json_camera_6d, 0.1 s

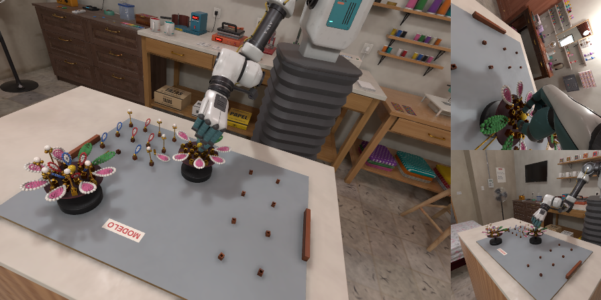R -64 -15 608, -55 74 40, 21 58 -78, 8, tips 15 30 124, 16 62 126, 7 44 71, -10 40 63, -22 39 57. Base. Camera 475, 16 -78 -60
{"arm": {"position": [-0.064, -0.015, 0.608], "rotation": [0.808, 0.346, 0.477, 0.214, 0.583, -0.784], "gripper": 0.008, "thumb": [0.015, 0.030, 0.124], "index": [0.016, 0.062, 0.126], "middle": [0.007, 0.044, 0.071], "ring": [-0.010, 0.040, 0.063], "little": [-0.022, 0.039, 0.057]}, "base": [0.000, 0.000, 0.000]}

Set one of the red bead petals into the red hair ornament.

{"arm": {"position": [-0.065, -0.016, 0.607], "rotation": [0.813, 0.350, 0.465, 0.201, 0.581, -0.788], "gripper": 0.009, "thumb": [0.015, 0.030, 0.124], "index": [0.015, 0.063, 0.126], "middle": [0.007, 0.044, 0.072], "ring": [-0.010, 0.040, 0.064], "little": [-0.022, 0.039, 0.058]}, "base": [0.000, 0.000, 0.000]}
